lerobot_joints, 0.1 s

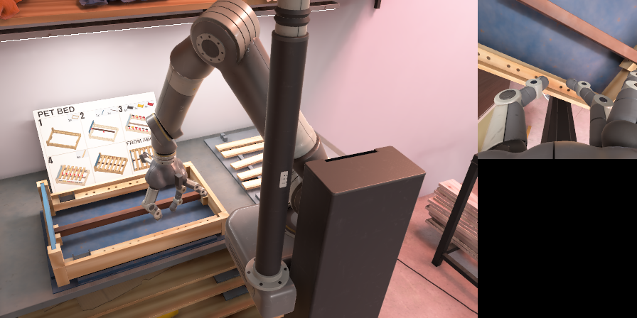R joints -77 26 -41 129 25 39 63, 376 277 118, 2 5 -100, 45 -89 -4, 33, tips 0 -29 176, 30 125 157, 0 27 178, -30 124 157. Torso joints 837. Base. Camera -590 444 919, 78 -32 -54, -36 -93 3
{"j1.pos": -77.1, "j2.pos": 26.2, "j3.pos": -41.3, "j4.pos": 128.7, "j5.pos": 25.1, "j6.pos": 38.8, "j7.pos": 62.7, "grip.pos": 21, "thumb_x.pos": 0.0, "thumb_y.pos": -29.2, "thumb_z.pos": 176.3, "index_x.pos": 30.3, "index_y.pos": 124.6, "index_z.pos": 157.1, "middle_x.pos": 0.0, "middle_y.pos": 26.8, "middle_z.pos": 178.0, "ring_x.pos": -30.3, "ring_y.pos": 124.3, "ring_z.pos": 156.7, "t1.pos": 837.3, "forward.pos": 0.0, "left.pos": 0.0, "turn_left.pos": 0.0}

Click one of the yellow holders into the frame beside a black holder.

{"j1.pos": -72.6, "j2.pos": 23.7, "j3.pos": -42.7, "j4.pos": 133.1, "j5.pos": 25.4, "j6.pos": 35.6, "j7.pos": 59.1, "grip.pos": 22, "thumb_x.pos": 0.0, "thumb_y.pos": -29.8, "thumb_z.pos": 176.3, "index_x.pos": 30.3, "index_y.pos": 124.9, "index_z.pos": 156.9, "middle_x.pos": 0.0, "middle_y.pos": 27.2, "middle_z.pos": 178.5, "ring_x.pos": -30.3, "ring_y.pos": 124.1, "ring_z.pos": 156.9, "t1.pos": 837.2, "forward.pos": 0.1, "left.pos": 0.0, "turn_left.pos": 0.0}
